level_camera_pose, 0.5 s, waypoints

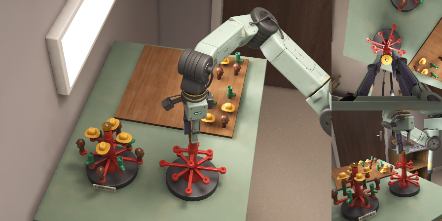R 58 1109 1007, 0 100 0, -18 0 98, 25. Base. Camera 1320, -1 71 70, 100 2 0
R514777502500600500482500598025 B500500500

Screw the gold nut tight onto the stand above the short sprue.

R515778502500600500577500564000
